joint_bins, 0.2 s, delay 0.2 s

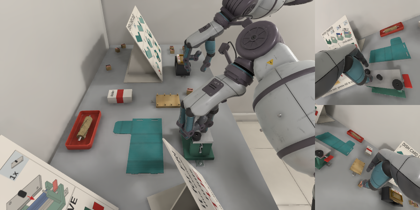R joints 95 44 -79 108 49 -65 48, 748 -79 146, 0 0 -100, 93 36 0, 19, tips 21 30 153, 23 85 155, 8 54 93. L joints 64 38 -47 116 16 -115 89, 682 218 111, 2 0 -100, -67 -74 -1, 19, tips 21 -30 153, 23 -85 155, 9 -54 93. Torso joints 465. Camera 651 580 482, 28 -73 -63, -93 -36 -1

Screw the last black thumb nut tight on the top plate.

128 128 128 128 128 128 128 40 128 128 128 128 128 128 128 128 128 158 135 92 123 156 129 171 41 128 128 128 128 128 128 128 128 128 128
